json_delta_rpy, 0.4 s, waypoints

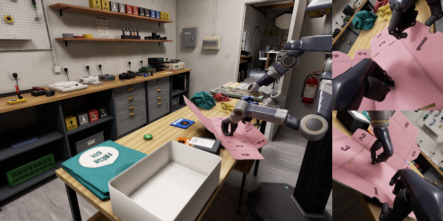R 341 -27 845, 20 1 -98, 98 2 20, 30, tips 14 15 107, 16 77 108, 6 44 74, -10 40 66, -22 39 60. L 468 53 816, 2 -1 -100, -16 99 -1, 0, tips 12 -45 118, 23 -44 124, 2 -48 123, -12 -51 122, -27 -53 110. Base. Camera 747 1115 1336, 10 -94 -33, -99 -10 -1

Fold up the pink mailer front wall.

{"right": {"position": {"x": 52.1, "y": 3.7, "z": 24.3}, "rotation": {"roll": 0.3, "pitch": -7.0, "yaw": -0.5}, "grip": 0.25, "thumb": {"thumb_x": 2.0, "thumb_y": 5.0, "thumb_z": -2.0}, "index": {"index_x": 0.3, "index_y": -0.6, "index_z": -0.6}, "middle": {"middle_x": 0.0, "middle_y": 0.3, "middle_z": -0.4}, "ring": {"ring_x": 0.7, "ring_y": 0.0, "ring_z": -0.2}, "little": {"little_x": 0.2, "little_y": 0.3, "little_z": 0.1}}, "left": {"position": {"x": -4.8, "y": 1.3, "z": -13.2}, "rotation": {"roll": 0.6, "pitch": 1.0, "yaw": -0.3}, "thumb": {"thumb_x": -2.8, "thumb_y": 4.1, "thumb_z": 1.4}, "index": {"index_x": 3.4, "index_y": -8.4, "index_z": 2.7}, "middle": {"middle_x": -1.5, "middle_y": -5.2, "middle_z": 3.9}, "ring": {"ring_x": 0.0, "ring_y": -0.2, "ring_z": 0.1}, "little": {"little_x": 0.1, "little_y": -0.1, "little_z": 0.0}}, "base": {"forward": 0.1, "left": -0.2, "turn_left": 0.0}}
